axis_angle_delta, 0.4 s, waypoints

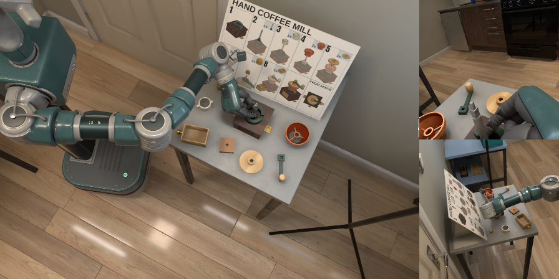R 668 43 97, 74 -8 -67, -8 -100 3, 2, tips 16 35 124, 16 59 126, 7 45 63, -10 43 56, -22 41 51. Base. Camera 612 -424 1283, -6 28 -96, 99 15 -2

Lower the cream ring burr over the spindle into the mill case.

position: 0.0 0.0 0.0; rotation: 0.06 -0.92 -0.39 0.3; gripper: 1.1; thumb: -0.1 -0.7 0.0; index: -0.1 0.7 0.0; middle: 0.0 -0.1 0.4; ring: 0.0 -0.2 0.6; little: 0.1 -0.2 0.5
base: 0.0 0.0 0.0
